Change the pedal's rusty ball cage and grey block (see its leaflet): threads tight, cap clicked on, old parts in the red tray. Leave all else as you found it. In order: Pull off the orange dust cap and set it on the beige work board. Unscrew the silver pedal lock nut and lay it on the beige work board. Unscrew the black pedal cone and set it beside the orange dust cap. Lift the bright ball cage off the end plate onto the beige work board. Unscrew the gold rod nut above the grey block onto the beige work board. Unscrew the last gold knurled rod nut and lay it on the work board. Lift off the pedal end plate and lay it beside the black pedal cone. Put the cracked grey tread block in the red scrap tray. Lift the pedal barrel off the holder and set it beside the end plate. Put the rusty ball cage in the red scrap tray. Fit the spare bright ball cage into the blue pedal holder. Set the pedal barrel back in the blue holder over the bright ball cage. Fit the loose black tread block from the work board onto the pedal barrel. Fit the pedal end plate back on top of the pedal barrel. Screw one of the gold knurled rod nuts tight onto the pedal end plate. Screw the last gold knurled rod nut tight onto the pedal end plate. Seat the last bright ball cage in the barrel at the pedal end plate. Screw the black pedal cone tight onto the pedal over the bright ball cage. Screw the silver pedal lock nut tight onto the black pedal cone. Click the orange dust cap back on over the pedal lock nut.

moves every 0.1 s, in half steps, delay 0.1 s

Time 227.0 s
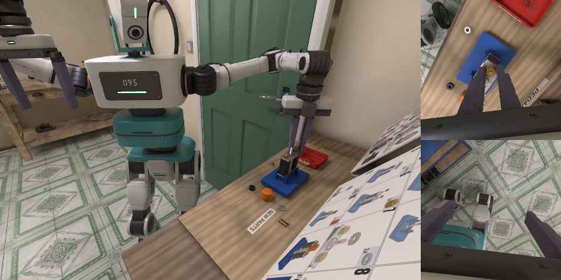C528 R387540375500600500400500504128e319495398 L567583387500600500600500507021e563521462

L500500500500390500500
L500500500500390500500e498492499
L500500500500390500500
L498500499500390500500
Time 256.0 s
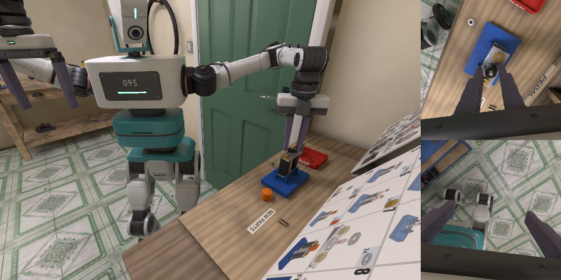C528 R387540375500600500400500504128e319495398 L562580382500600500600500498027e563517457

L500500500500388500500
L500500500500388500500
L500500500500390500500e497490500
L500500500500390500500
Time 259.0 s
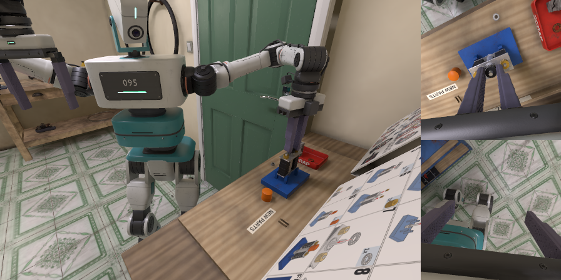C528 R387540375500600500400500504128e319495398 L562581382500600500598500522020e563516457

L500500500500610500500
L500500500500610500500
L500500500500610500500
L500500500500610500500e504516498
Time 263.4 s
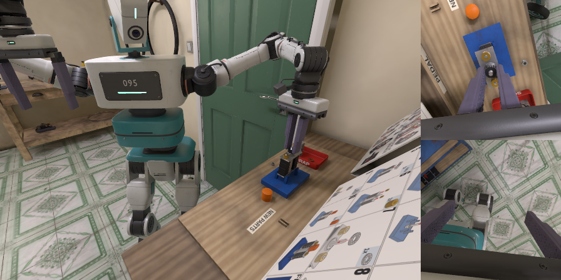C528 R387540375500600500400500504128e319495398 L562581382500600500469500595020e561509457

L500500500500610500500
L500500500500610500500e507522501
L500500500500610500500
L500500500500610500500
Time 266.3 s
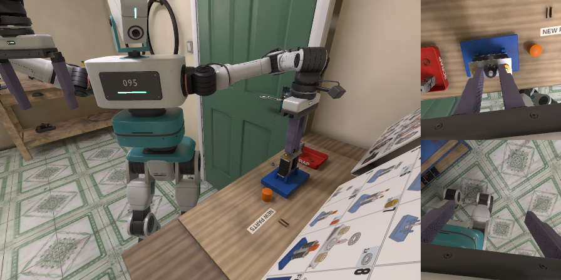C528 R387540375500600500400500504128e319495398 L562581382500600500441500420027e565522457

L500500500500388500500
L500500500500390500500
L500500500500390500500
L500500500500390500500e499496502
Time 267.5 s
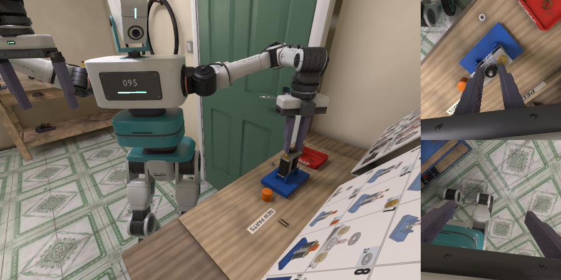C528 R387540375500600500400500504128e319495398 L562581382500600500596500529027e563516457

L500500500500390500500
L500500500500390500500e497490500
L500500500500390500500
L500500500500390500500
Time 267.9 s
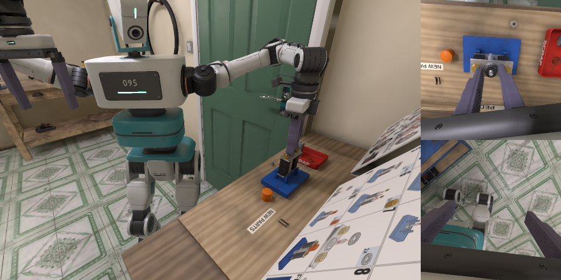C528 R387540375500600500400500504128e319495398 L562581382500600500543500590027e562513457

L500500500499390502500
L500500500499388502500
L500500500500388500500e496486499
L500500500500390500500
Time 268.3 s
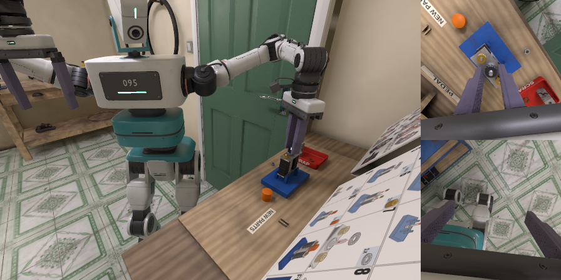C528 R387540375500600500400500504128e319495398 L562581382500600500461500592027e561509457

L500500500500398500473
L500500500500438500500
L500500500499490502500
L500500500499544502500
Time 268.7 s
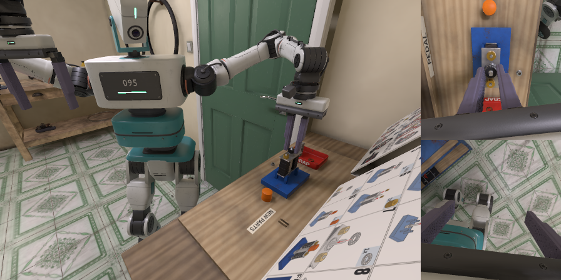C528 R387540375500600500400500504128e319495398 L562581382500600500425500566021e560507457

L500500500500584500500
L500500500500602500500
L500500500500606500500
L500500500500604500500
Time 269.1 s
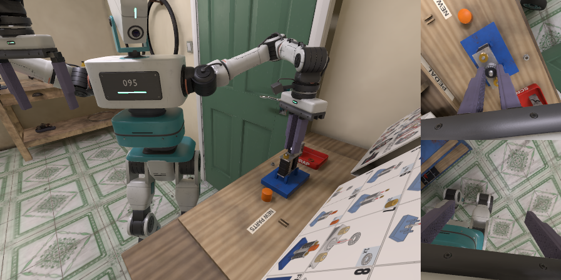C528 R387540375500600500400500504128e319495398 L562581382500600500485500599020e561510457

L500500500498604499500e507524501
L500500500498604499500
L500500500500604500500
L500498500500604500500
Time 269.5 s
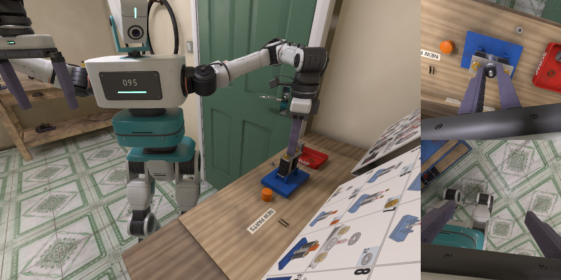C528 R387540375500600500400500504128e319495398 L562581382500600500559500580020e563514457

L500498500500604500500
L500498500500604500500
L500498500500604500500
L500498500498604499500
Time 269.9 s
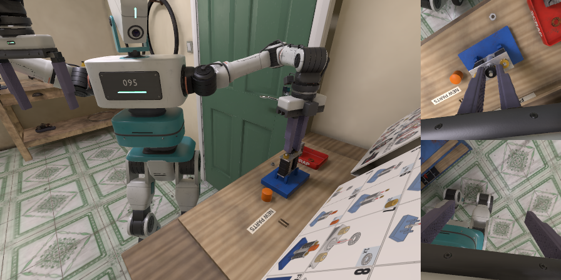C528 R387540375500600500400500504128e319495398 L562581382500600500599500515020e563517457

L500498500498604499500
L500498500500604500500e504516498
L498498499500606500500
L498498499500606500500
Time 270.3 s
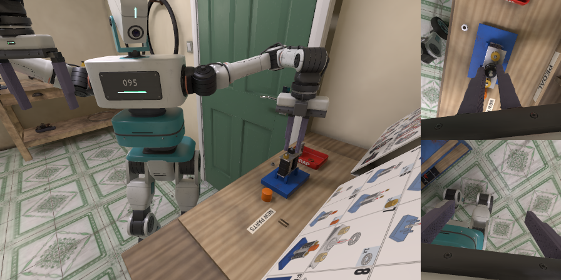C528 R387540375500600500400500504128e319495398 L562581382500600500580500440020e564519457

L500498500500604500500
L500498500500604500500
L500498500500604500500
L498498499500604500500e503514503
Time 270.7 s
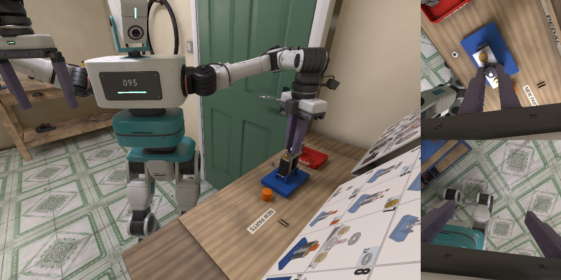C528 R387540375500600500400500504128e319495398 L562581382500600500515500401021e564521457

L498498499500604500500
L500498500500606500500
L500500500500600500500
L500500500500562500500
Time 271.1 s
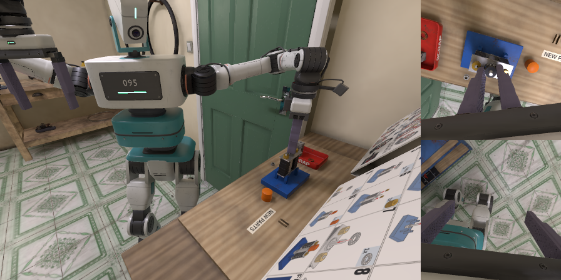C528 R387540375500600500400500504128e319495398 L562581382500600500443500418021e565523457

L500500500500524500500
hold
hold
L500500500500528500500
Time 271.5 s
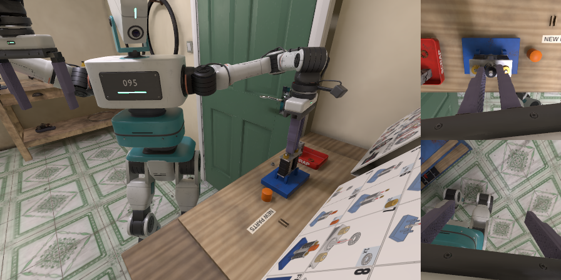C528 R387540375500600500400500504128e319495398 L562581382500600500435500424020e565523457

L500500500500554500500
L500500500500564500500
L500500500500558500500e502508501
L500500500500536500500
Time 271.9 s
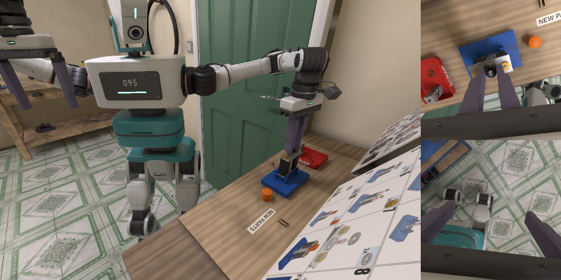C528 R387540375500600500400500504128e319495398 L562581382500600500410500456020e565524457

L500500500500516500500
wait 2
L500500500500502500510
L500500500500502500507
hold
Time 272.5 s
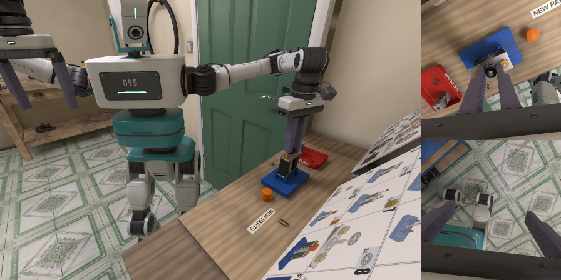C528 R387540375500600500400500504128e319495398 L562581382500600500407500462020e565524457

hold
hold
L500500500500500500500
hold
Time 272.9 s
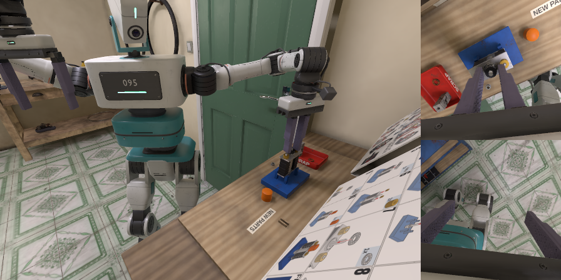C528 R387540375500600500400500504128e319495398 L562581382500600500407500463027e565524457

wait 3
L499480502500488500500
L499464507500472500495
L496470530500444500500
L491486555500416500500
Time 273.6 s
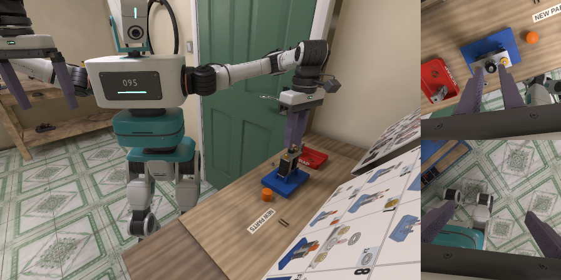C528 R387540375500600500400500504128e319495398 L561576385500600500418500443027e564523459

L490498569500402500500e468484572
L489508574500400500500e461488577
L491528565502402501500
L491550552500402503500
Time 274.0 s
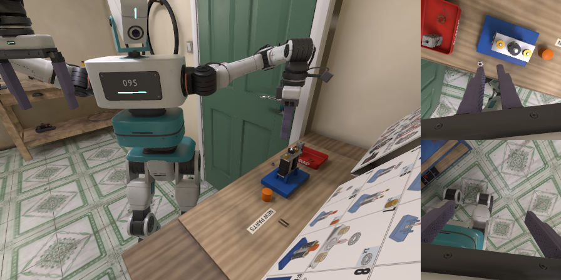C528 R387540375500600500400500504128e319495398 L559578400500600500479500402022e556519475

L494568539500400500500
L496578527500400500500
L497582516502402501500e494492508
L500582510500402500500e503502497
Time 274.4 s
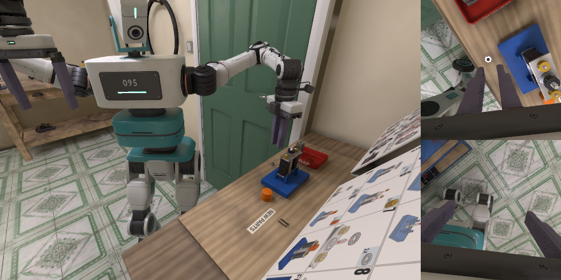C528 R387540375500600500400500504128e319495398 L558594406500600500551500414022e551516480

L499574504500406500500
L499560502500416500500
L500534500500448500500
L502510501
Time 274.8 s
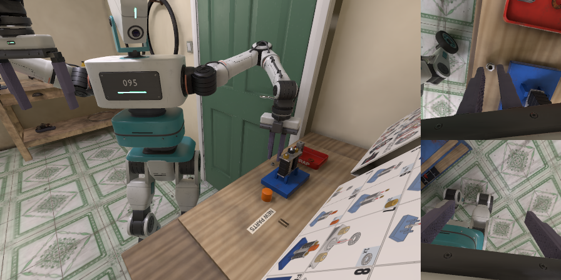C528 R387540375500600500400500504128e319495398 L558607407500600500590500456022e553516478

hold
L500498500500500500500
hold
L500502500
L498512499500502500500
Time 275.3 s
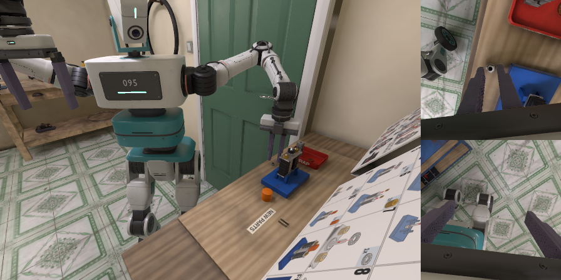C528 R387540375500600500400500504128e319495398 L558607407500600500590500457022e552516478

L498524499500504500500
L498524499
L500518500
L500510500
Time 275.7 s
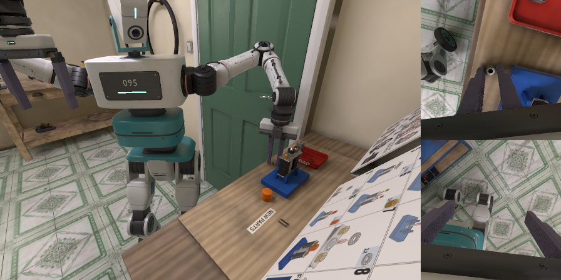C528 R387540375500600500400500504128e319495398 L558612407500600500590500455022e554516476

hold
hold
L500500500500500500478
hold
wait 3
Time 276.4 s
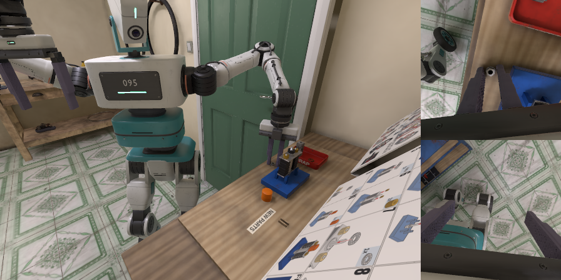C528 R387540375500600500400500504128e319495398 L558613407500600500590500455013e554516476

hold
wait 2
L500478500500482500500
L500454500500460500500e489496514
L500438500500436500500e486494517
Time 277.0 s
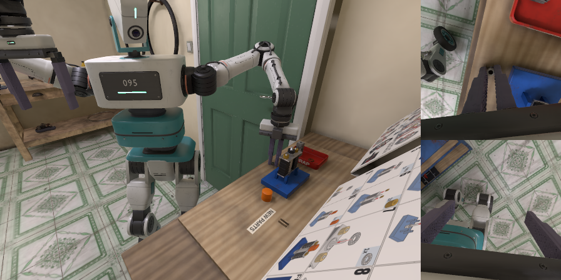C528 R387540375500600500400500504128e319495398 L558609407500600500593500464013e553516478

L501430498500416500500e486488514
L501428496500406500500e488482508
L499428494502404501500e492480504
L501428493500404503500
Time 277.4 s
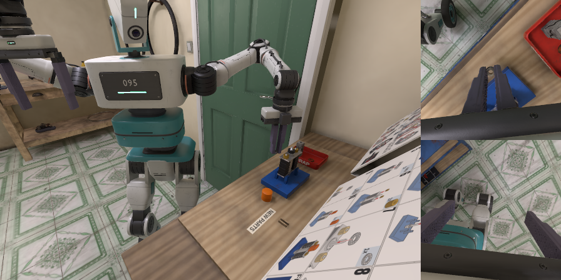C528 R387540375500600500400500504128e319495398 L558594406501600500596500526013e550512480

L502430491499404502500
L503430487500404500500
L502432481500404500500e507488485
L505436475500404500500e513494477
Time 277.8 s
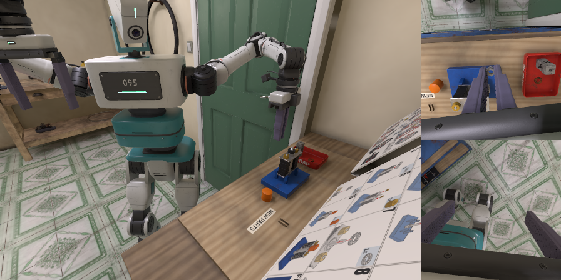C528 R387540375500600500400500504128e319495398 L559578404501600500554500584013e549507478

L505442468499404502500e509476466
L506458458500404503500e508462458
L509476448500404500500e510460449
L512492438500404500500e514466442
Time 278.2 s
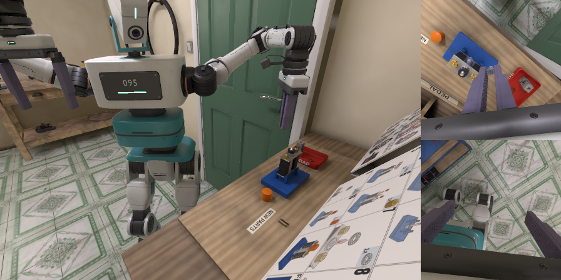C528 R387540375500600500400500504128e319495398 L560567396500600500485500599013e551500469

L510500434498404499500
L509508445498408499500
L505514463497418500500
L504510483497450500500
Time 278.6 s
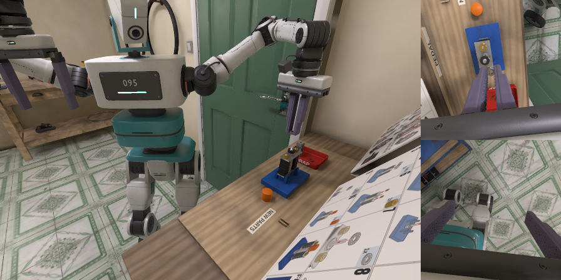C528 R387540375500600500400500504128e319495398 L562568384500600501425499566013e553494457

hold
hold
L500500500
L500502500
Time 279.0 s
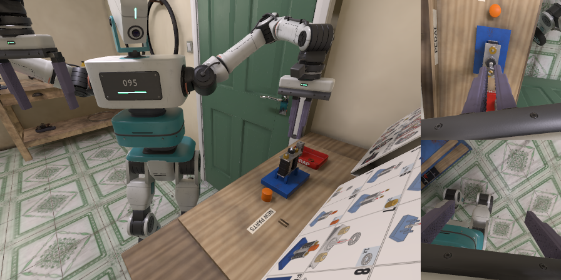C528 R387540375500600500400500504128e319495398 L562569382500600500416500555013e553493457

L500518500
L500536500
L500540500
L500536500
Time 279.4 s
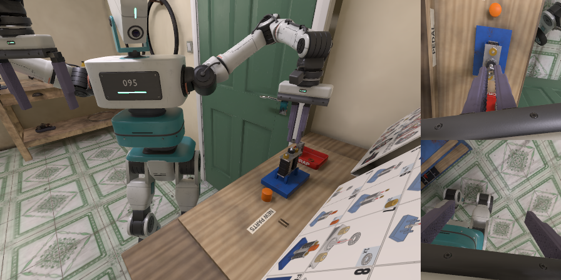C528 R387540375500600500400500504128e319495398 L562575382500600500416500555013e554495456

L500526500
L499518502
L500510500
hold
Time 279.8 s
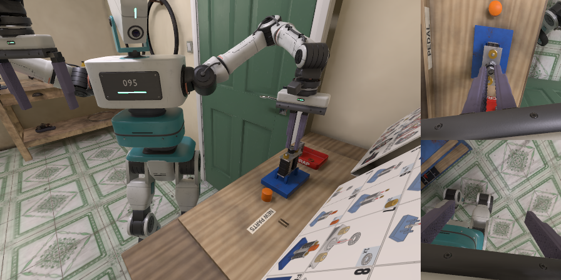C528 R387540375500600500400500504128e319495398 L562579382500600500416500555013e555495456

L500502500
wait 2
L500502500500502500500
L500502500500512500500
L500502500500548500500
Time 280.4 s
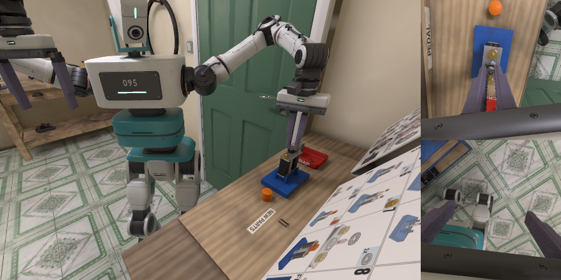C528 R387540375500600500400500504128e319495398 L562579382500600500417500556013e555496456

L500502500500586500500
L500502500500604500500
L500502500500608500500
L500502500500608500500
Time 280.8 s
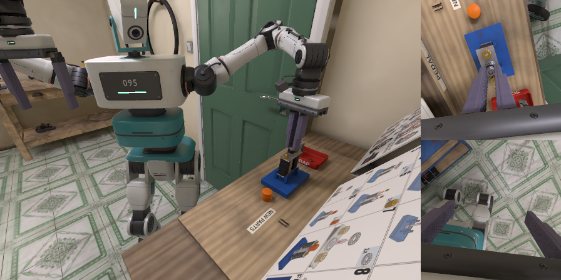C528 R387540375500600500400500504128e319495398 L562579382500600500466500594013e558502457

L499502502500606500500
L499502502500606500500
L499502502500606500500
L499502502501608498500
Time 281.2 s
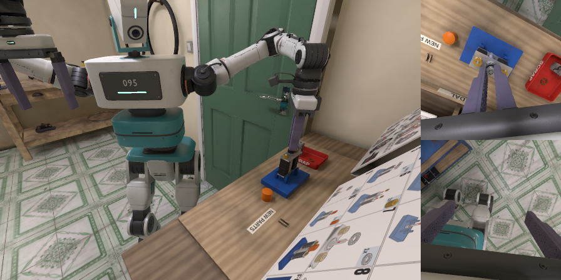C528 R387540375500600500400500504128e319495398 L562579382500600500544501590013e560507457

L500502503501608498500
L500502503500606500500
L500502503502606501500
L500502503501606498500
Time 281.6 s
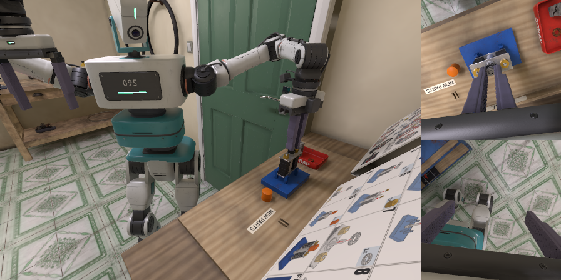C528 R387540375500600500400500504128e319495398 L562579382500600499595500531013e561511458

L500502503501606498500
L500502503501606498500
L502502504501606498500
L502502504501606498500
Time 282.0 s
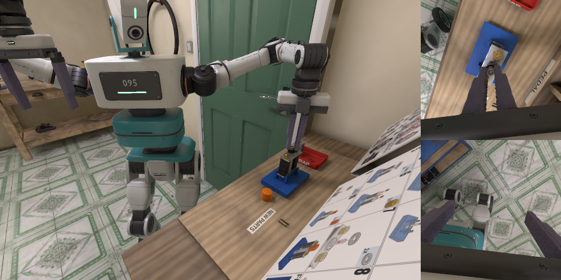C528 R387540375500600500400500504128e319495398 L562579382500600499588500453013e562514458

L503502503501606498500
L503502503501606498500
L503502503501606498500e506520499
L503500503501606498500
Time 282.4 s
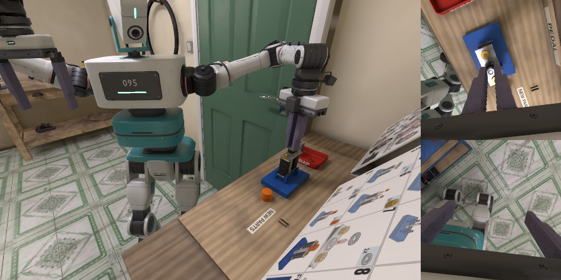C528 R387540375500600500400500504128e319495398 L562579382500600499527500404013e563518457

L503500503501606498500
L503500503500606500500
L504500501500606500500
L503500500501606498500
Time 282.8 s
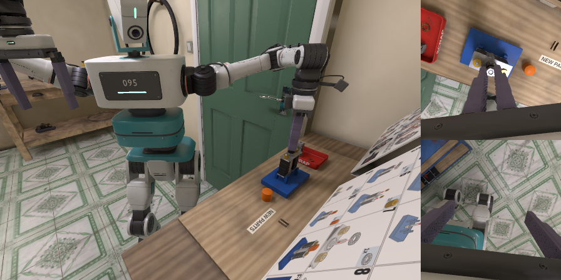C528 R387540375500600500400500504128e319495398 L562579382499600500450500414013e564520457

L503500500498598499510
L503500500498558499509
L501500498500508500500
L501500498500454500500
